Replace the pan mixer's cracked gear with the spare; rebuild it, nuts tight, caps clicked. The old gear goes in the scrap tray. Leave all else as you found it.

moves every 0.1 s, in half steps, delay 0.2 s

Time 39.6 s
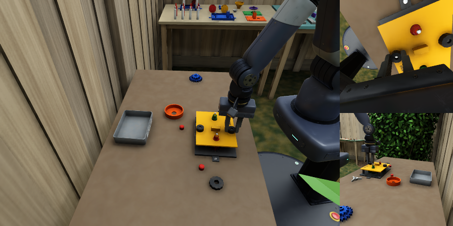C540 R549643391500600501400500505025e585509399

R501500502499394498500
R501500502499396498500
R501498502499394498500
R501498502499396498500
R501500502499396498500
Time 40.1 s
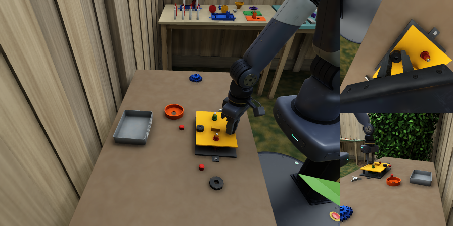C540 R549643391500600501449500414025e586509399

R500500500499396498500
R500500500499394498500
R500500500499394498500
R500500500499396498500
R500500500499394498500
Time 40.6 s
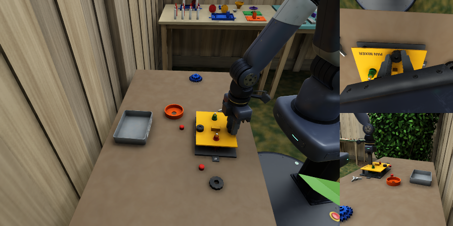C540 R549643391500600500534500406025e586509399

R500500500499394498500
R502498499499394498500
R502498499499394498500
R502498499499394498500
R502498499499396498500
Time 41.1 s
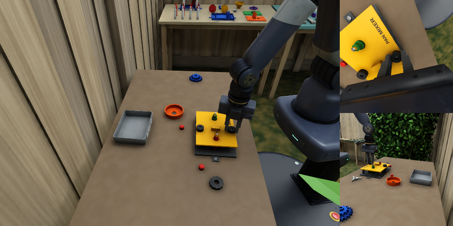C540 R549643391500600500597500475025e586509399

R502498499499396498500
R503498501499394498500
R503498501502394499500
R503498501500394500500
R503498501500396500500
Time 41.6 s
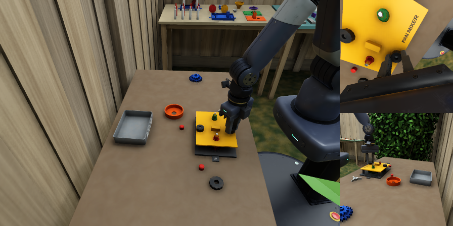C540 R549643391500600500574500567025e586509399

R503498501500420500500
R503498501500460500500
hold
hold
R503498501500500500510
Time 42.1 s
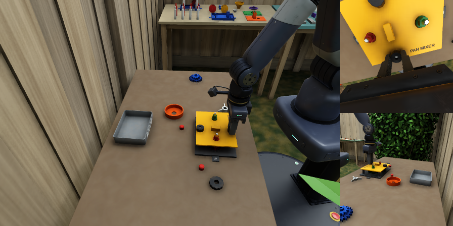C540 R549643391500600500507500600025e586509399

R503498501500500500509
hold
R500500500
R500500500500508500500
R500500500500544500500
